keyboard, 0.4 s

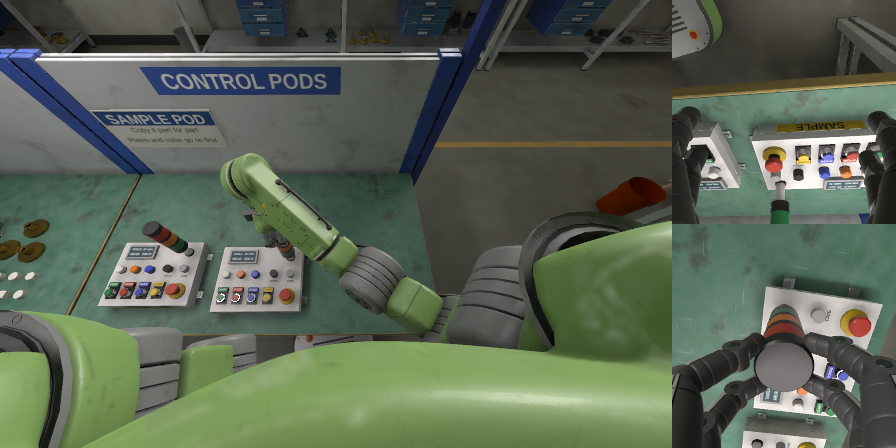R -167 592 282, 1 100 0, 18 0 -98, 28, tips 19 -21 145, 18 22 145, -18 21 145, -18 -21 145. L -585 658 -46, 3 95 32, -99 0 10, 126, tips 18 74 147, 18 -74 147, -18 -74 147, -18 74 147. Base. Head -10 62. Camera 842, 0 88 47, 100 0 0

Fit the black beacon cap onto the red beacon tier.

R> d3 f12 s2 x16 thumb 0 9 -7 index -3 -11 -10 middle -3 -13 -12 ring -3 12 -11 L> s1
